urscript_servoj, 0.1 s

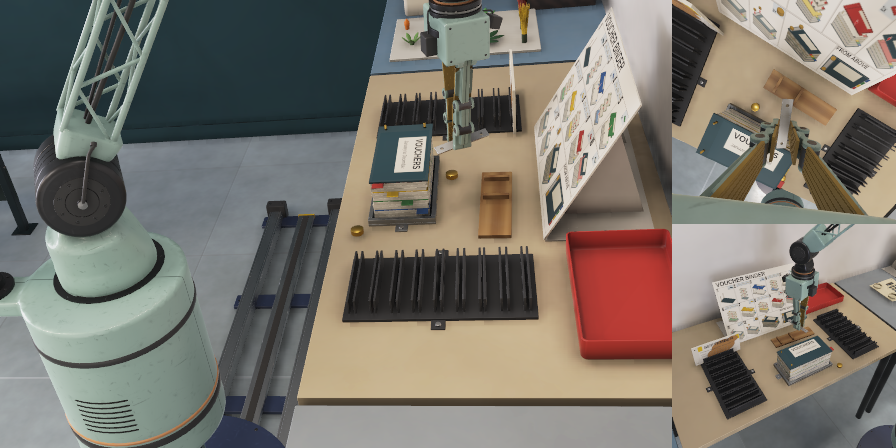R joints 64 28 111 0 43 5, 327 -608 150, -1 3 -100, -93 -37 0, 19. Torso joints 12. Camera -1107 -678 942, 81 19 -56, 13 -98 -13
servoj([1.1162, 0.4889, 1.9347, -0.0004, 0.7508, 0.0791])
rq_move(228)
set_torso([0.012])

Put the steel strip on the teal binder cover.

servoj([1.0386, 0.5093, 1.9064, 0.0429, 0.8216, 0.2388])
rq_move(255)
